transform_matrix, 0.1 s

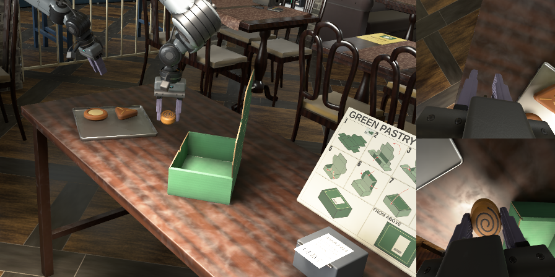R 296 -241 899, 0 0 -100, 75 -67 0, 49. L 373 252 899, 45 0 -89, 0 -100 0, 28. Base. Camera -719 -1366 1545, 66 62 -43, 71 -70 9
right matrix: 0.665 0.747 -0.001 0.296 0.747 -0.665 0.002 -0.241 0.001 -0.002 -1.000 0.899; gripper: 0.049
left matrix: 0.895 -0.002 0.447 0.373 -0.001 -1.000 -0.002 0.252 0.447 0.001 -0.895 0.899; gripper: 0.028
base: 0.000 0.000 0.000

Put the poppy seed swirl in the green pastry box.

right matrix: 0.722 0.691 0.000 0.297 0.691 -0.722 0.002 -0.291 0.001 -0.001 -1.000 0.899; gripper: 0.048
left matrix: 0.894 -0.002 0.447 0.373 -0.001 -1.000 -0.001 0.252 0.447 0.001 -0.895 0.899
